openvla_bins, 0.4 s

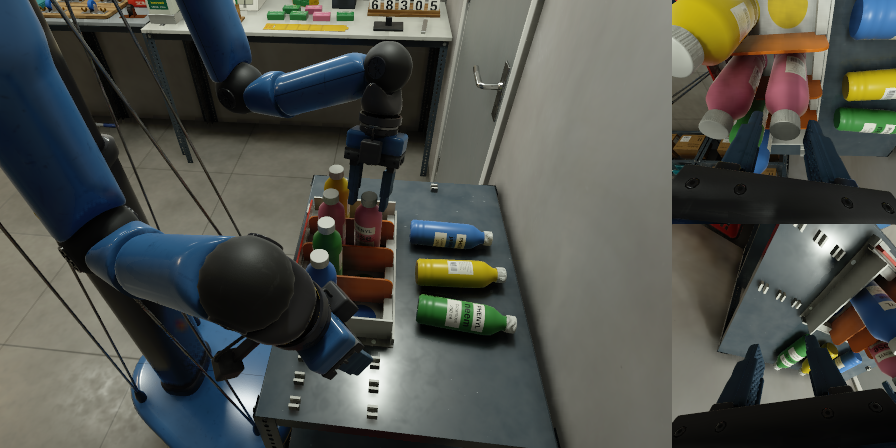R 12 150 508, 37 46 81, -58 -56 59, 46. L 58 -43 738, -10 90 43, 94 23 -26, 46. Base. Camera 1517, -2 -71 -70

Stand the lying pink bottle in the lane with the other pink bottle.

128 128 128 128 128 128 125 128 128 129 127 108 108 124 128 128 128
